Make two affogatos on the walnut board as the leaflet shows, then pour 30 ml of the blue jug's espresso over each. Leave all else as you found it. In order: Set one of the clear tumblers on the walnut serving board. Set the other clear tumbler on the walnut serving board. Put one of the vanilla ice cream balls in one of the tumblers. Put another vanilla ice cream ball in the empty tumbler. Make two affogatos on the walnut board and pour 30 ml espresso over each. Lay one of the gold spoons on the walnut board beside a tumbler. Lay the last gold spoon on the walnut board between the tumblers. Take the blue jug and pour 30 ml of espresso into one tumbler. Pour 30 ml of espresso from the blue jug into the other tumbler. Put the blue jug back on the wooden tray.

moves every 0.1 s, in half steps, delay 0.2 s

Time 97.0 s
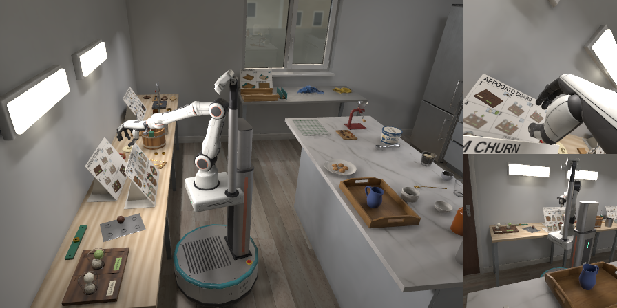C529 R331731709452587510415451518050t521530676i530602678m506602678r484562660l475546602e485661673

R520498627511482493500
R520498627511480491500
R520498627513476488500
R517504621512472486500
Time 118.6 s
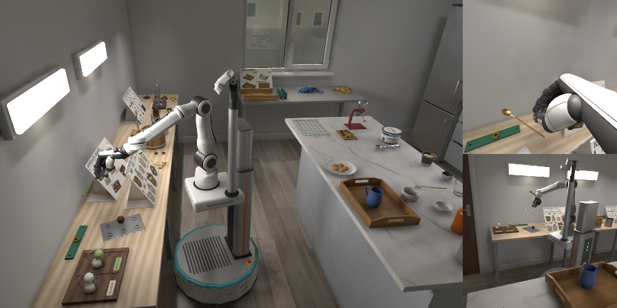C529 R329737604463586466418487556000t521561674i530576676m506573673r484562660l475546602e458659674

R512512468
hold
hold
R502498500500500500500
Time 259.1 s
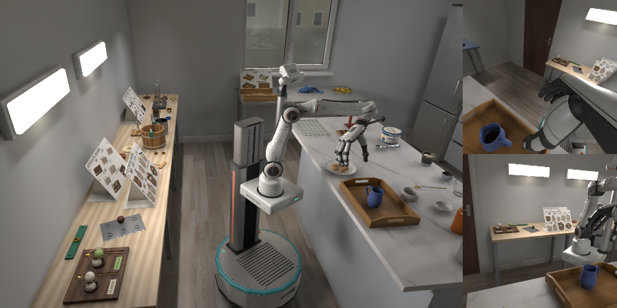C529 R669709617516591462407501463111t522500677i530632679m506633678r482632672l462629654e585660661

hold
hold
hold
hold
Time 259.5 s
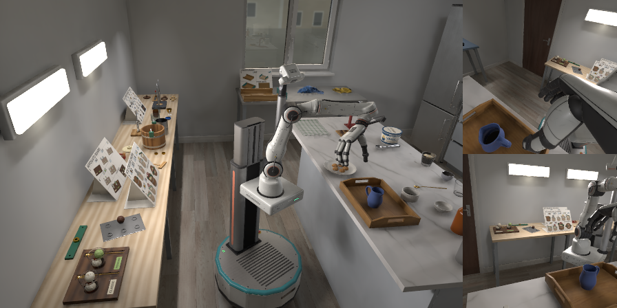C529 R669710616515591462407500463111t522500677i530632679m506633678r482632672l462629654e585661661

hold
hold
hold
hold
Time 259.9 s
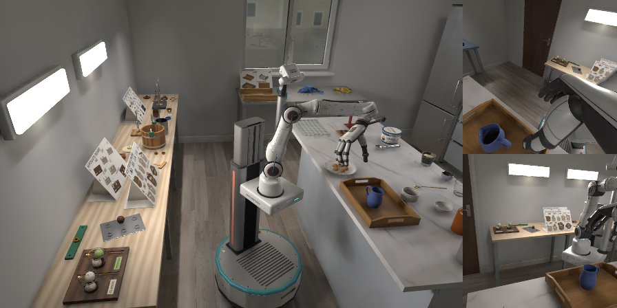C529 R669710616515591462407500463111t522500677i530632679m506633678r482632672l462629654e585661661

hold
hold
hold
hold
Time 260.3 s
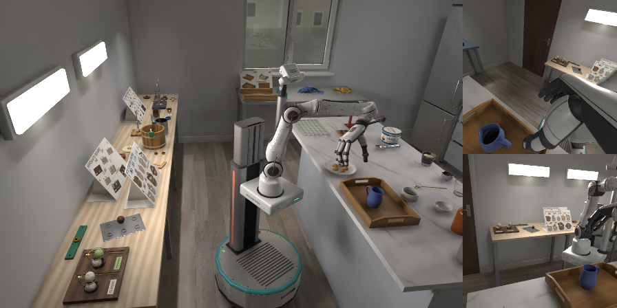C529 R669710616515591462407500463111t522500677i530632679m506633678r482632672l462629654e585661661

hold
hold
hold
hold
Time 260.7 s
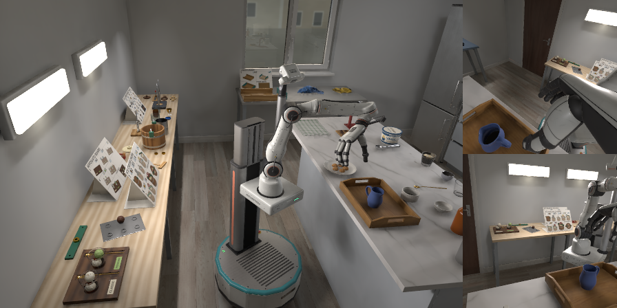C529 R669710616515591462407500463111t522500677i530632679m506633678r482632672l462629654e585661661

done
